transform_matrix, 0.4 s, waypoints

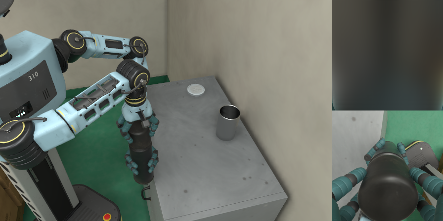R 441 123 261, 0 0 -100, -57 -82 0, 53, tips 19 -34 131, 19 35 131, -19 38 131, -19 -38 131. L 466 95 122, 65 -76 -1, -76 -65 0, 32, tips 19 24 128, 19 -24 129, -19 -25 129, -19 25 129. Camera 819 -330 913, -38 62 -69, 85 52 0
right matrix: 0.820 -0.573 0.002 0.441 -0.573 -0.820 0.000 0.123 0.002 -0.001 -1.000 0.261; gripper: 0.053; thumb: 0.019 -0.034 0.131; index: 0.019 0.035 0.131; middle: -0.019 0.038 0.131; ring: -0.019 -0.038 0.131
left matrix: 0.003 -0.761 0.649 0.466 -0.005 -0.649 -0.761 0.095 1.000 -0.002 -0.006 0.122; gripper: 0.032; thumb: 0.019 0.024 0.128; index: 0.019 -0.024 0.129; middle: -0.019 -0.025 0.129; ring: -0.019 0.025 0.129

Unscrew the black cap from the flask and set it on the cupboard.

right matrix: 0.819 -0.573 0.000 0.441 -0.573 -0.819 -0.001 0.123 0.000 0.001 -1.000 0.260; gripper: 0.071; thumb: 0.019 -0.047 0.131; index: 0.019 0.047 0.131; middle: -0.019 0.049 0.131; ring: -0.019 -0.049 0.131
left matrix: 0.010 -0.762 0.647 0.466 -0.008 -0.648 -0.762 0.095 1.000 0.003 -0.013 0.123; gripper: 0.017; thumb: 0.019 0.003 0.122; index: 0.019 0.010 0.113; middle: -0.019 0.009 0.113; ring: -0.019 -0.010 0.113
